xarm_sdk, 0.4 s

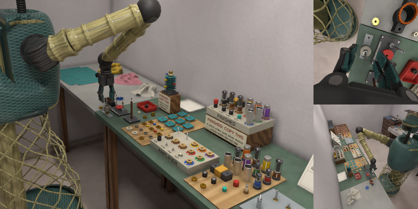R 449 -70 108, -1 0 -100, 100 -1 -1, 54. Base. Camera -321 -1737 819, 52 77 -38, 83 -55 2
arm.set_servo_cartesian([448.7, -69.6, 107.7, -179.5, 0.0, 89.5])
arm.set_gripper_position(412)
base.move(0.0, 0.0, 0.0)

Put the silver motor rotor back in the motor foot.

arm.set_servo_cartesian([448.2, -70.6, 59.1, -179.6, 0.0, 89.5])
base.move(0.1, 0.0, 0.0)
